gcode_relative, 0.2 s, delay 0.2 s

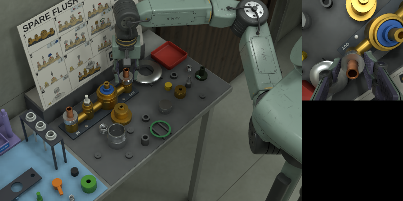R 721 74 78, 0 0 -100, 66 76 0, 43. Camera -94 815 1246, 45 -47 -76, -70 -72 4

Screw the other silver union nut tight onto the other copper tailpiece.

G91 G1 X0.0 Y0.0 Z0.0 A0.1 B0.1 C-23.6 S33.7
